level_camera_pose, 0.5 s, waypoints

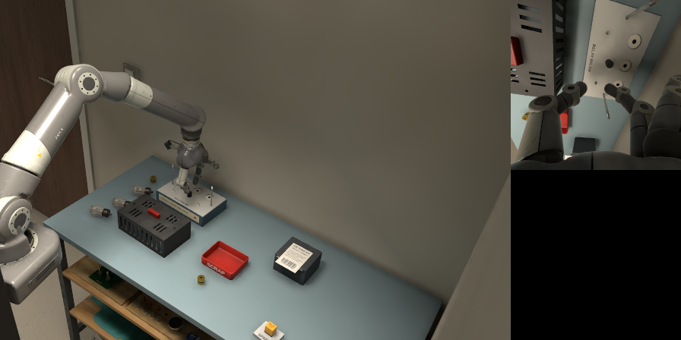R -124 1128 1463, 2 100 3, 46 -4 89, 31, tips 0 -28 176, 30 123 159, 0 26 178, -30 125 157. Base. Camera 1272, 5 58 81, 100 -9 0
R469782616502600503546496589031t500500500i500500500m500500500r500500500 B500500500

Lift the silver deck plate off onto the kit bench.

R467785627503600504559495581031i500503497m500499500
